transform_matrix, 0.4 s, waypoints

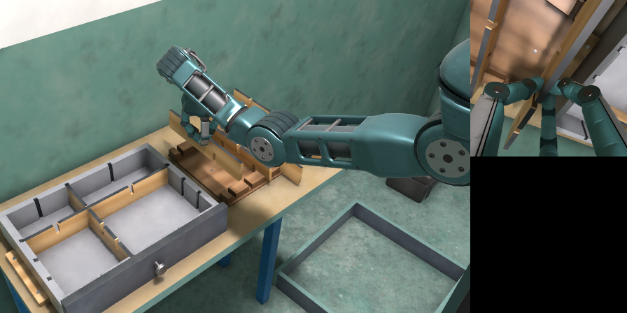R 555 -287 123, 0 0 -100, 54 84 0, 2, tips 0 -15 152, 5 3 151, -6 3 148. Base. Camera 273 624 895, 16 -74 -65, -97 -25 5
matrix: -0.839 0.545 -0.002 0.555 0.545 0.839 0.003 -0.287 0.003 0.001 -1.000 0.123; gripper: 0.002; thumb: 0.000 -0.015 0.152; index: 0.005 0.003 0.151; middle: -0.006 0.003 0.148
base: 0.000 0.000 0.000

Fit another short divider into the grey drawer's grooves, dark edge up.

matrix: -0.750 0.656 0.088 0.573 0.662 0.743 0.102 -0.285 0.001 0.135 -0.991 0.132; gripper: 0.026; thumb: 0.000 0.013 0.135; index: -0.025 -0.014 0.123; middle: 0.020 -0.012 0.127
